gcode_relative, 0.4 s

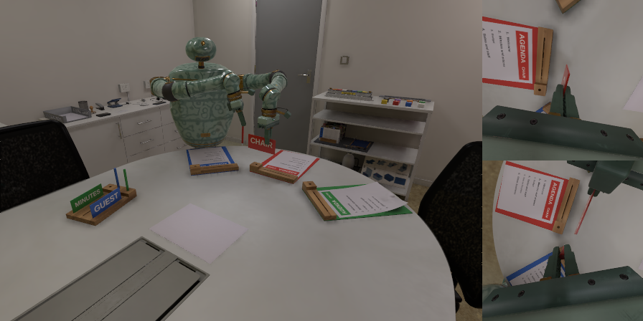R 509 159 266, 7 29 -95, 97 -26 -1, 9. L 631 247 208, 1 0 -100, 65 -76 1, 2. Base. Camera 1772 -119 632, -90 19 -40, 21 98 0

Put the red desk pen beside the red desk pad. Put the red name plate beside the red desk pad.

T1 G91 G1 X0.0 Y0.3 Z-0.1 A0.0 B0.0 C0.0 S0.0
T2 G91 G1 X0.0 Y0.3 Z-0.1 A0.0 B0.0 C0.0 S0.4
M100 (base) -2.1 43.9 3.5
